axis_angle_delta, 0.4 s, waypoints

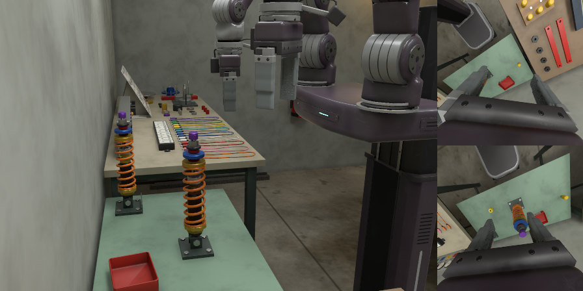R 377 1 1098, -1 0 -100, 20 98 -1, 70. L 373 329 1165, 0 0 -100, 67 74 0, 94. Base. Camera 616 970 1274, -21 -94 -28, -98 21 0

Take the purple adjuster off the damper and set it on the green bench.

right position: 3.8 0.0 -1.1; rotation: -0.02 -0.02 -1.00 16.2
left position: 0.0 0.0 0.0; rotation: 0.00 -0.01 -1.00 44.9
base: 0.0 0.0 0.0
